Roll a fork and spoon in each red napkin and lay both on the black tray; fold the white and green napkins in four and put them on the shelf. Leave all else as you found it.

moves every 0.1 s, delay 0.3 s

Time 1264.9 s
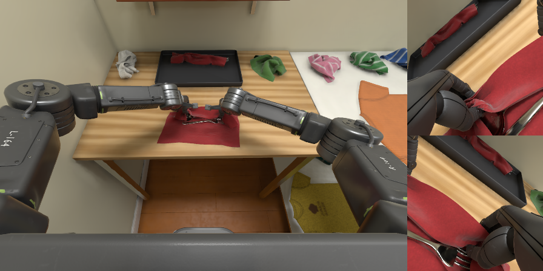C557 R519643366490599495508505600000t513537602i517549605m503550604r489547602l476548592e582585299 L483643370510599494493495400000t515458600i518448606m503455603r490456602l477454592e422565307 E500557

Rl501499500 Li496518493
Rt501506498i500495498
hold
Lm500504498
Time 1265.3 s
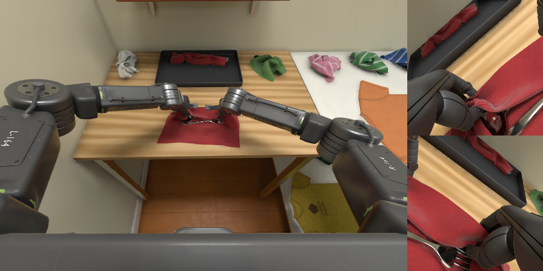C557 R519643366490599495508505600000t513537602i517549605m503549604r489546602l476548592e582585299 L483643370510599494493495400000t516458600i521449606m503456603r490457602l477455592e422565307 E500557

hold
hold
R500497501498500501500 L500497500498500500500
R500494503496500501500 L500494501496499500500r500501500
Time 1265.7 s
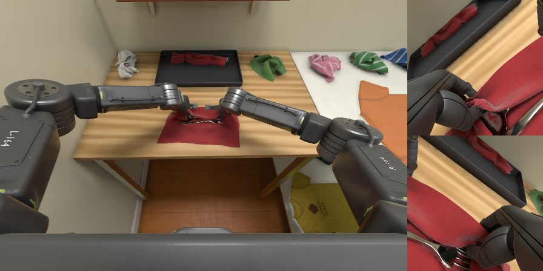C557 R519643366490599495508505600000t513538602i517549605m503549604r489546602l477547592e582585299 L483643370510599494493495400000t516458600i520449606m503456603r490457602l477456592e422565307 E500557

R500491505493499501500 L500490503493499500500
R500489506492499500500 L500489504491499500500
R500489508491499500500 L500490506491499501500
R500491508491499501500e487489511 L500492506491499501500
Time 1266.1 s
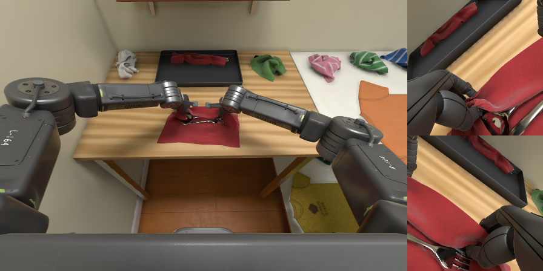C557 R519642367489599492508508599000t513538602i517549605m503549604r489546602l477547592e581584299 L483642370510599491493492401000t516458600i520449606m503456603r490457603l477456592e422565307 E500557

R500495510491499501500e485490510 L500495507491499501500
R500497511491499501500 L500497509491499500500
R500499513492499500500 L500499511492499501500
R500500514492499500500 L500500512492499500500
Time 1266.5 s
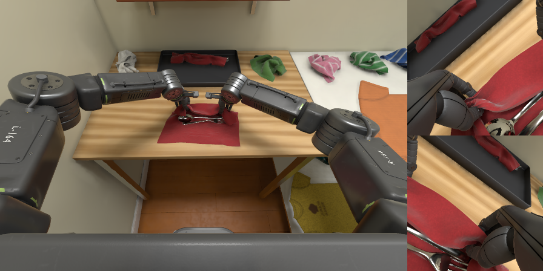C557 R519639370488597480506521598000t513538602i517549605m503549604r489546602l477547592e577580303 L483639372509597479495479402000t516458600i520449606m503456603r490458602l477456592e427562309 E500557

R500500515492499500500 L500500512492499501500
R499500514493499501500 L500500512493500500500
R500499512494500500500 L500500510494500500500
R500500508496500500500 L500500507496500500500
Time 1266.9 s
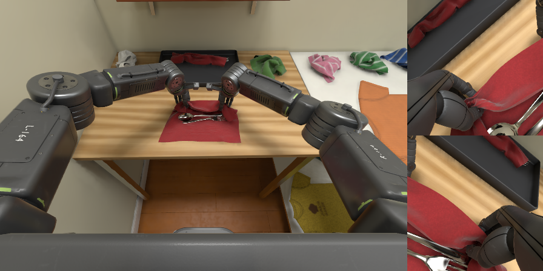C557 R519639374488595470505531595000t513538602i517549605m503549604r489546602l477547592e570578306 L483639376509595469496469405000t516458600i520449606m503456603r490458602l477456592e434564310 E500557

R500499504
R500499501499500500500
L500499499
R500499499500500500500
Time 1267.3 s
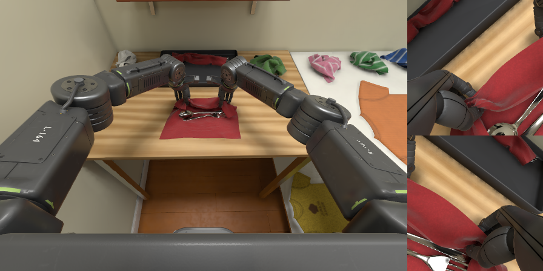C557 R519639378488592464504537593000t513538602i517549605m503549604r489546602l477547592e563576307 L483639379509593463496463407000t516458600i520449606m503456603r490458602l477456592e440566311 E500557

hold
hold
R500499499501500500500 L500499499
R500499500502500500500 L500499500501500500500t500490496i497514495m501501500r500498500l500498500
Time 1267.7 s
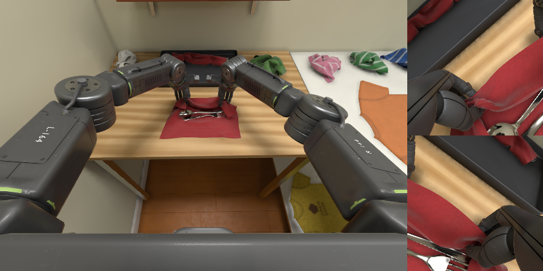C557 R519639378488592463504537593000t513538602i517549605m503549604r489546602l477547592e562576308 L483639380509593463496463407000t516458600i520449606m503456603r490458602l477456592e442567311 E500557

R501499502503500500500t501502499i500496499r500501500l500501500 L500499502502500500500t498503501i497507498m501497501r500494500l500495500
R501499503504500500500t500494501i500501500m500502500r500505500l499505500 L500500503504500500500t497513504i498501499m500494502r500493500l500494500
R501500504504500500500t500488503i500504501m500504501r500507500l500506500 L500500504505500500500t497518504i498498499m500490502r500490500l500492500
R500500505505500500500l500506500 L499500504505500500500i499499499m500494501r500496500l500496500
R500500505506500500500t500489502i500507501m500506501r500507500l500507500 L500499505505500500500t500511501i500493500m500493500r500493500l500493500
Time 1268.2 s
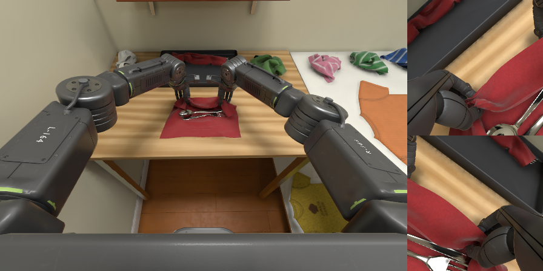C557 R519639379488593466504535594000t513537602i518549605m503549604r489546602l477548592e562576308 L483639381509593464496465407000t515459601i519449606m504455604r490455602l477453592e442567311 E500557

R500499505506500499500t500496500i500502500m500502500r500503500l500503500 L500499505505500500500t500503500i500498500m500499500r500498500l500497500
R501499505506500499500t500493500i500506500m500506500r500507500l500507500 L500500505506500500500t500505500i500493500m500494500r500493500l500492500
R501500505506500500500t500499500i500501500m500501500r500501500l500501500 L500500505506500500500t500501500i500498500m500498500r500497500l500497500
R500500505506499500500t500494500i500506500m500506500r500506500l500506500 L500500504506499499500t500507500i500493500m500493500r500492500l500492500
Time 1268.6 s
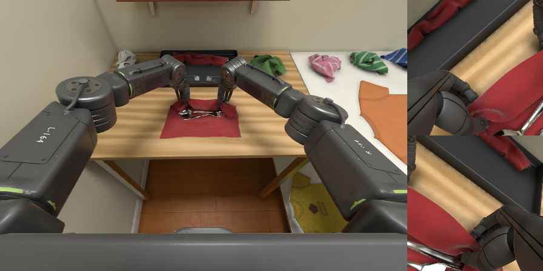C557 R519639382488595472504529596018t513524605i517555606m503555605r489555602l477556592e562577308 L483639383509595470496471404019t512477605i517446605m503445605r490446602l477444592e442567311 E500557

R500500504506499500500t500498500i500501500m500501500r500501500l500502500 L500499504506500499500t500502500i500498500m500498500r500498500l500498500
R500499503506500500500t500493500i500507500m500506500r500507500l500507500 L500499503505500500500t500507500i500493500m500493500r500493500l500494500
R500499502505500500500t500499500i500501500m500501500r500501500l500501500 L499499502505500500500t500502500i500498500m500498500r500499500l500499500e500497500
R500495501505500500500t500494500i500506500m500506500r500506500l500506500 L500495501505499500500t500507500i500494500m500494500r500494500l500494500
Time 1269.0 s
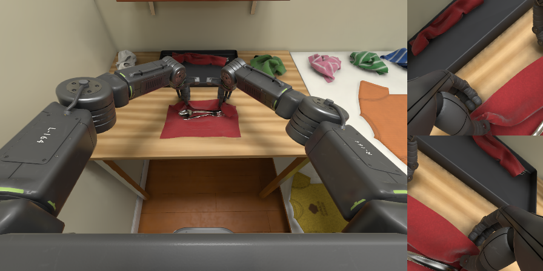C557 R519640384489597478504523597026t513520605i518559606m503559605r489559602l477561592e563577307 L483640386510597476496477403027t512480604i517441605m503441605r490440602l477438592e442567311 E500557

R500491500506499500500t500499500i500501500m500501500r500501500l500501500 L500490500506499500500t500502500i500499500m500499500r500499500l500498500
R500484500506499500500t500493500i500506500m500506500r500506500l500506500 L500484500506499500500t500507500i500493500m500494500r500493500l501494499
R500480500506499500500t500499500i500501500m500501500r500501500l500501500 L500480499506499500500t500502500i500498500m500498500r500498500l501498499
R500479500505499500500t500494500i500506500m500506500r500506500l500506500e508491503 L500479499505499500500t500505500i500495500m500495500r500495500l501496500
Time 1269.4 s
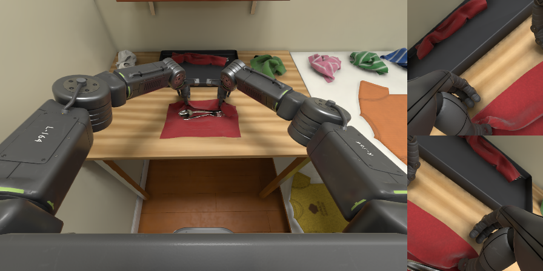C557 R519638386489598485503516599036t513515605i518564606m503564605r489565602l477566592e565578307 L483639387510598483496484401038t512486605i517435605m503435605r490435603l476433592e440565311 E500557

R500482499t500495500 L499482499504499500500i500497500
R500488499502499500500 L500488499m500497500l500498500
Rm500502500 Ll500499500
hold
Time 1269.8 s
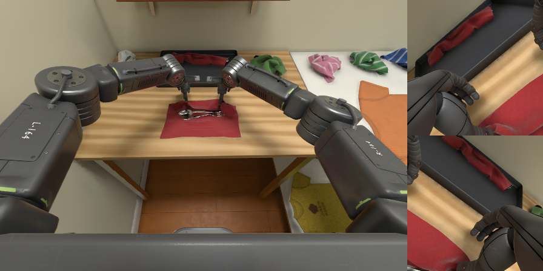C557 R519632387489599491502509600046t513510605i518569606m503569605r489570602l476572592e569575307 L483632388510599490498490401047t512490605i518431605m503431605r490430603l477429592e435561311 E500557

hold
hold
R500499498504500500500 L500500498504500499500r500499500l500499500
R499500498508500501500i500501500m500501500r500501500l500501500 L500500498508499498500t500501500i500499500m500499500
R498500498512500501500 L502500497512499498500
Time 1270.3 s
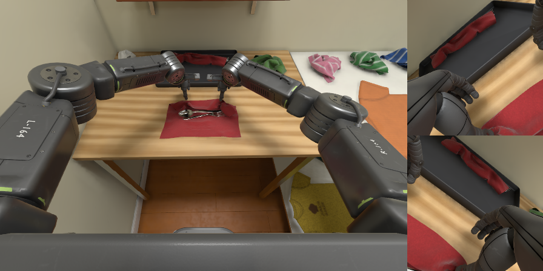C557 R519631387489599491501509600050t513508605i518570606m503571605r489571602l476573592e570574307 L483631388510599490498491400050t512492605i518430605m503430605r490430603l477428592e435560311 E500557

R497500498515500502500t500499500i500501500 L503500496515499497500i500499500r500499500
R497500497518499503500 L504500495518500497500
R497501497520499503500t500499500i500501500m500501500r500501500l501501500 L504501495520500496500t501501500i500499500m500499500r500499500l500499500e485511494
R496502497521498503500 L505501495521500496500e487517493
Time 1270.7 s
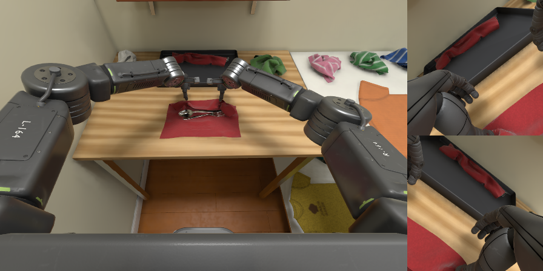C557 R518631387488599503502497600051t513508605i518571606m503571605r489572602l476574592e574577305 L484631388512599503499503400051t512492605i518429605m503429605r489429603l477427592e431560311 E500557

R496502498522498503500t500499500i500501500m500501500r500501500 L505501496522500496500t500502500i500499500m500499500r500499500l500499500e490524492
R496501498521498504500 L505502496521500496500e491528490
R497502498520498504500t500499500i500501500m500501500r500501500 L504502497521500496500i500499500m500499500e494529490
R497502498518498503500 L504502497518500497500
